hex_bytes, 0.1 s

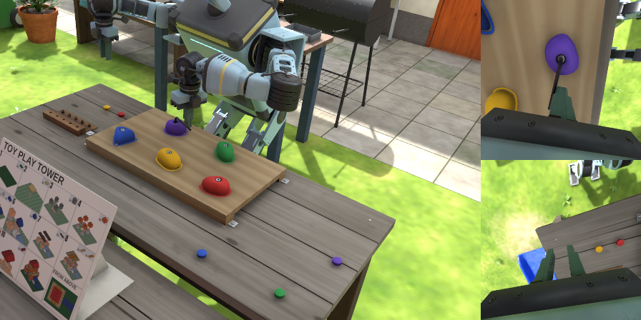R -454 729 1797, 0 100 0, 75 0 -66, 25. L -100 789 1422, 0 100 0, 78 0 62, 0. Base. Camera 1684, 5 54 84, 100 -9 0

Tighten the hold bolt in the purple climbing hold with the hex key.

800800800800800800C60800800800800800800FFF800800800
